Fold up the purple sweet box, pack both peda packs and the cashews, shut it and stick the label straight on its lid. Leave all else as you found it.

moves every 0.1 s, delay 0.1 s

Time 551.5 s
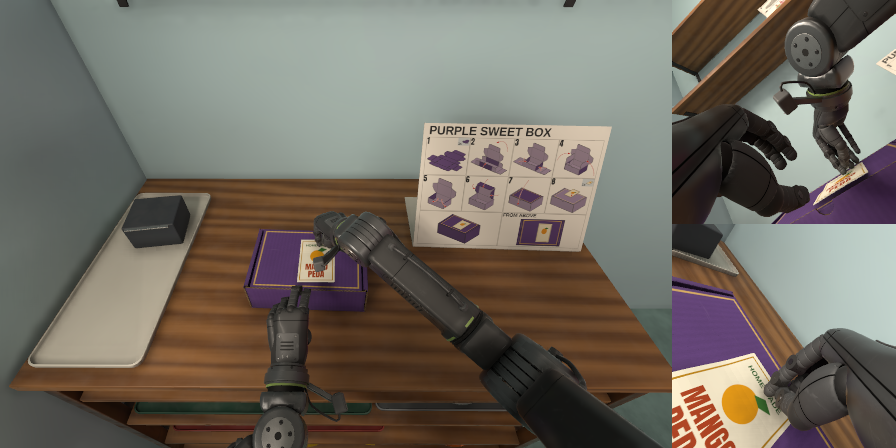C546 R492633363488597523455474585000t512543598i521542605m503541604r490542602l477544592e563611283 L485623316505547588506588452023t513479605i520444605m505443606r492466555l482467550e428625213

L498483463e488489475
L499491481e493494489
Ri501503501 Le497499499
hold
hold
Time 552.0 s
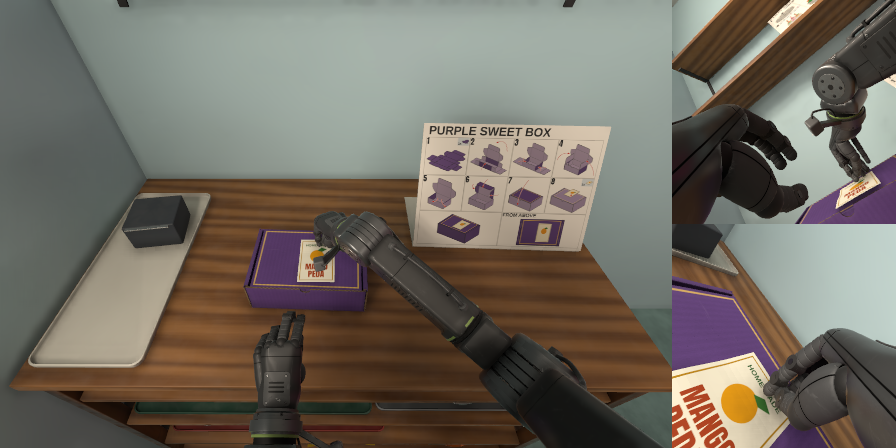C546 R492633363488597523455474585000t512542598i521542605m503541604r490542602l477544592e563611283 L485618304505547588506588453022t513478604i520444605m505443606r492466555l482467550e425622207

hold
hold
hold
L500501499
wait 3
R500502498
R500501489
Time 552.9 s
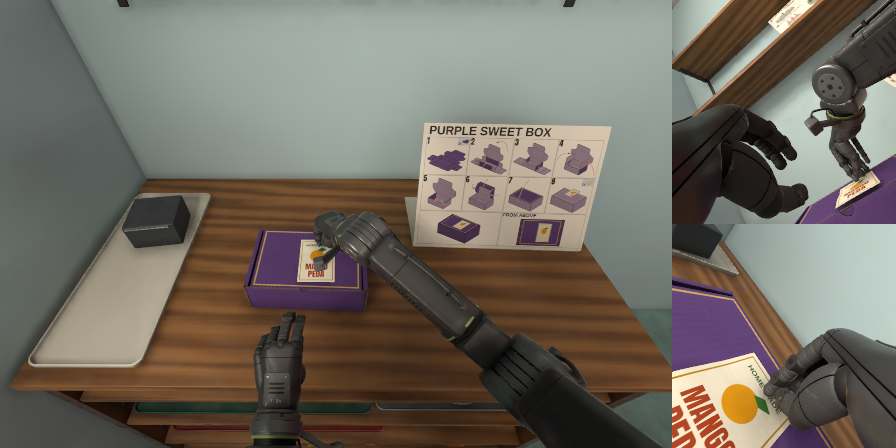C546 R492633363488597523455474585000t512542598i521542605m503541604r490542602l477544592e563611283 L485618304505547588506588453022t513478604i520444605m505443606r492466555l482467550e425622207

R501500478
R501501470
R502501467i499499500
R502501467i498498500
R502501468t495496501i497497499
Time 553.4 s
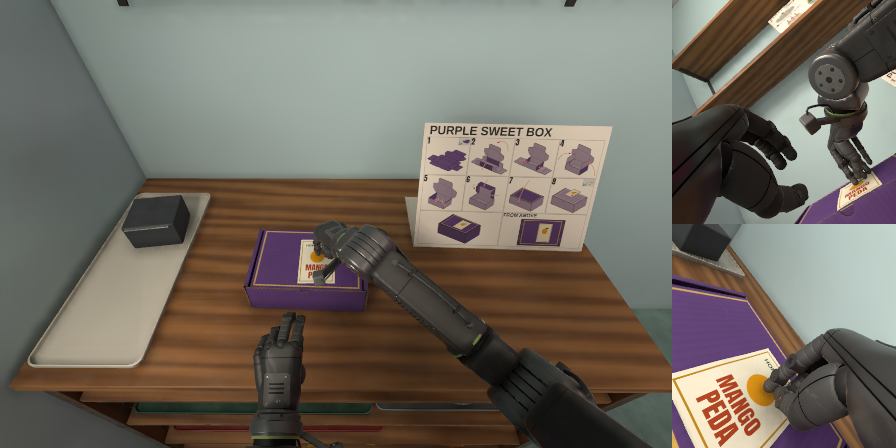C546 R493634353488597523455474586000t513542598i522545607m503541604r490542602l477544592e567615277 L485618304505547588506588453022t513478604i520444605m505443606r492466555l482467550e425622207

R502501469
R501501470
R492501477t495496502
R483502487t495486503i500499500m500501502
R478501499t495487503
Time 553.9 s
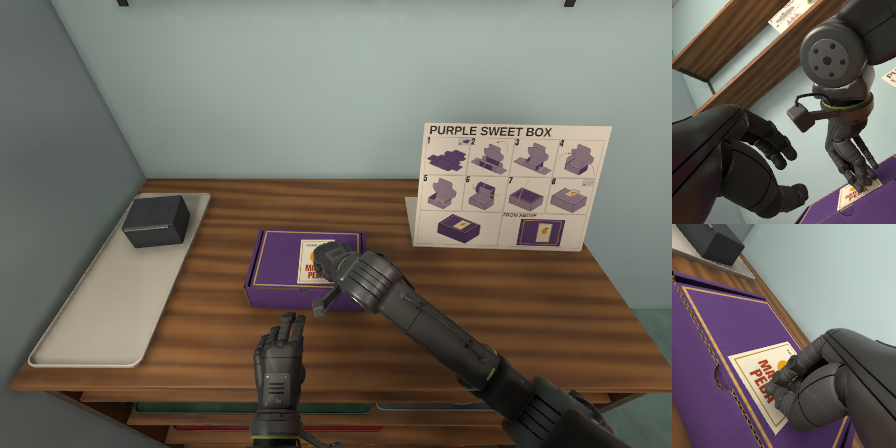C546 R491634341488597523455474586000t512541599i520544606m503540604r490542602l477544592e567618271 L485618304505547588506588453022t513478604i520444605m505443606r492466555l482467550e425622207

R480502508
R487502517t495490502i499500500
R494502524t496493501i499499500
R499502530t498494502
R502503533t500496502i499499500
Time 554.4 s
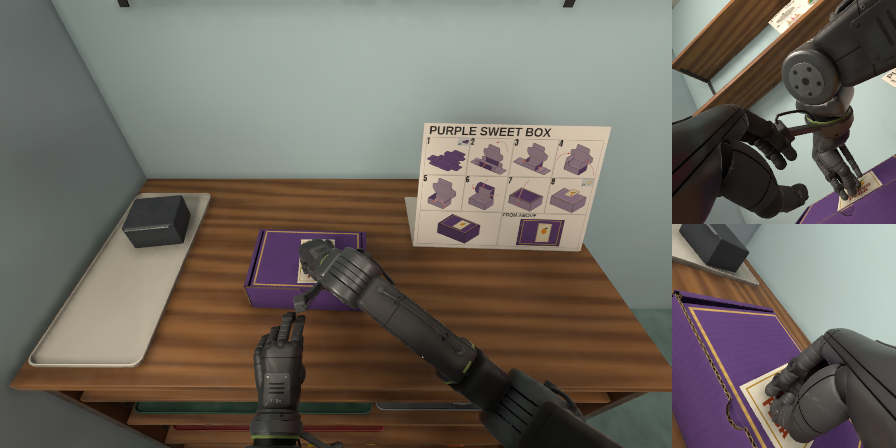C546 R486634348488597522455475585000t509529601i519543606m504540604r490542602l477544592e561616277 L485618305505547588506588453022t513478604i520444605m505443606r492466555l482467550e425622207

R502503533t501495502
R502503533t502504500i498493498m500498499
R502503533t502516495i498487495m501495497
R502503532t503525489i498484492m501492495 L500500501
R502502523
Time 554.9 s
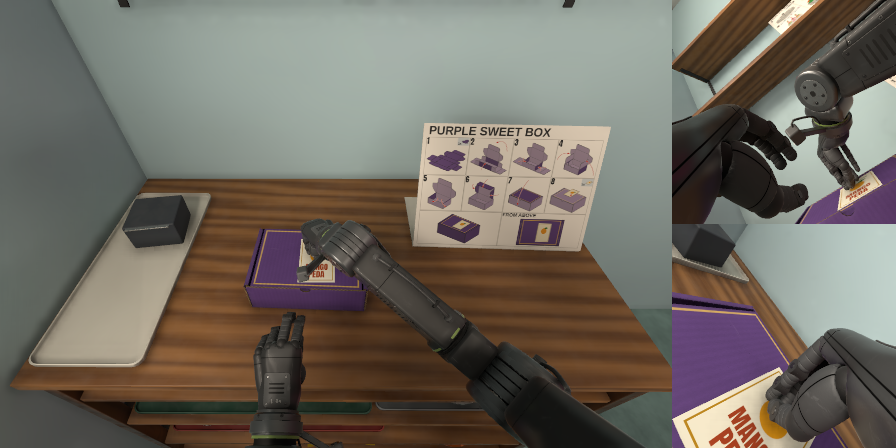C546 R486633360488597522455475586000t511533601i516539604m504538603r490542602l477544592e558611284 L485618304505547588506588453022t513478604i520444605m505443606r492466555l482467550e425622207

hold
Rt504520491m499496498
hold
Rt504520491
R501500500t501495504i501509502m498510503r500506500l500506500
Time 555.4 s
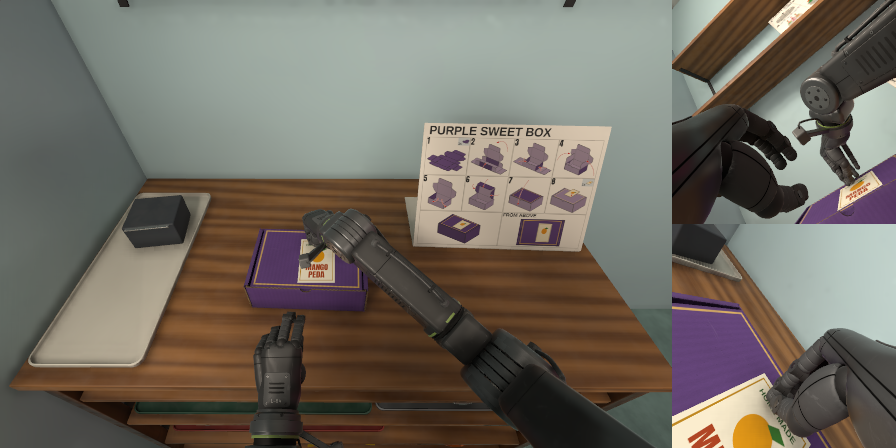C546 R486633364488597523455474585000t512535601i517539604m505538603r490542602l477544592e557610285 L485618304505547588506588453022t513478604i520444605m505443606r492466555l482467550e425622207

R501491500t501489504i501515502m498517503r500510500l499512500
R503482497t500482504i501520501m499521502r500514500l500517500
R514477490502501501500t500482502i500515500m499514500r500510500l500512500
R528477480503502501500t500491500i500509499m500508500r500508500l500508499
R542481471504503502500r500506500
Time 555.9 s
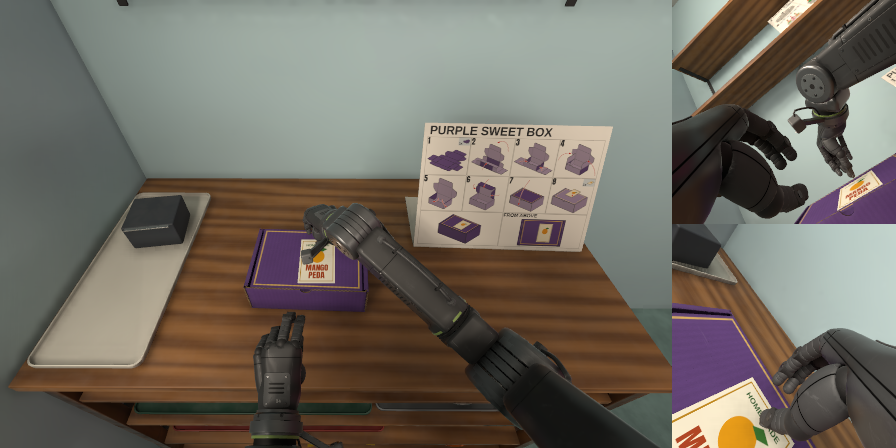C546 R492626360488596525456472586029t513518605i518560605m504559605r490558602l477561592e561611283 L485618304505547588506588453022t513478604i520444605m505443606r492466555l482467550e425622206

R551484466505504502500
R555486463505505502500m500501500
R556487462505505502500
R555487462505505502500e554499460
R555487462506505502500
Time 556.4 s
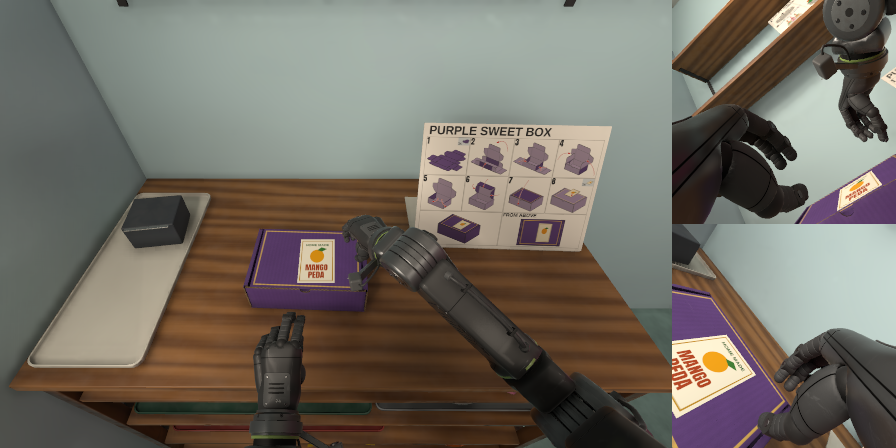C546 R513621347486594533463465586030t513518604i518560605m504561605r490561602l476562591e583615268 L485618304505547588506588453022t513478604i520444605m505443606r492466555l482467550e425622207

R556487462506505502500
R553487464505504502500
R537491475503503501500
R518495487
hold
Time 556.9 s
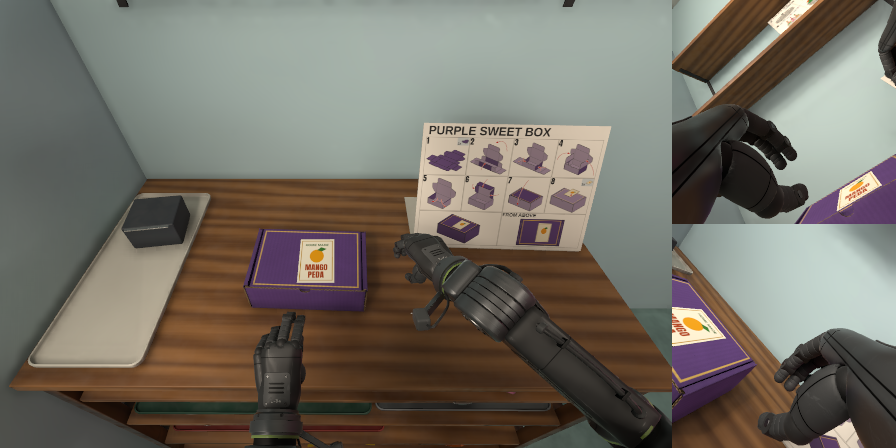C546 R531616335486591539469458585030t513518604i518560605m504561605r490561602l476562591e600610252 L484618305505547588506588453022t513478604i520444605m505443606r492466555l482467550e424622207

hold
R500500500500500500500
R500499499
hold
hold
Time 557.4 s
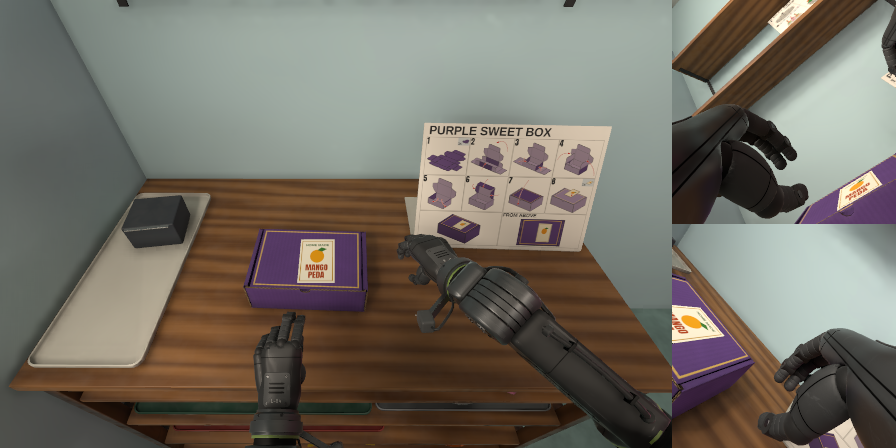C546 R532616334486591539469458585030t513518604i518560605m504561605r490561602l476562591e601609252 L485618304505547588506588453022t513478604i520444605m505443606r492466555l482467550e425622207

hold
hold
R498500499
hold
hold
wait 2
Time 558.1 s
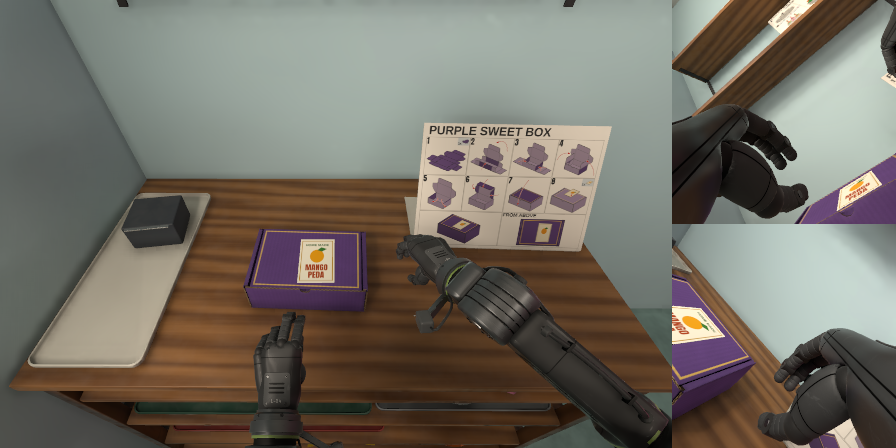C546 R531616334486591539469458585030t513518604i518560605m504561605r490561602l476562591e601610252 L485618304505547588506588453022t513478604i520444605m505443606r492466555l482467550e425622207

hold
hold
hold
hold
hold
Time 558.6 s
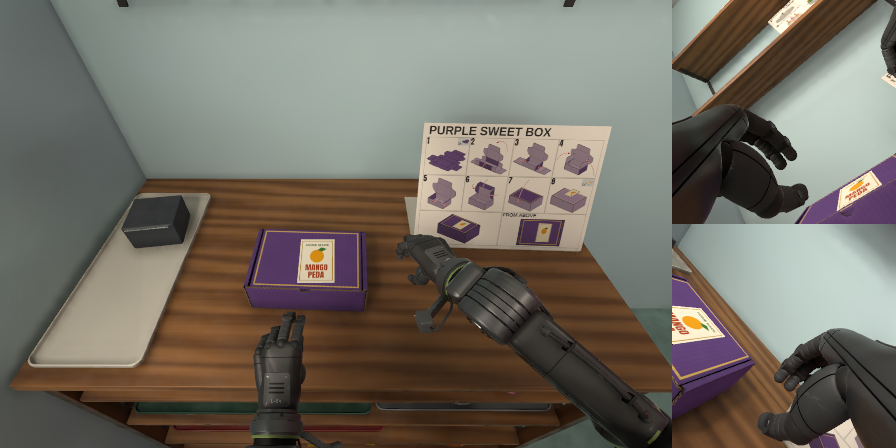C546 R531616334486591539469458585030t513518604i518560605m504561605r490561602l476562591e601610252 L485618304505547588506588453022t513478604i520444605m505443606r492466555l482467550e425622207

done
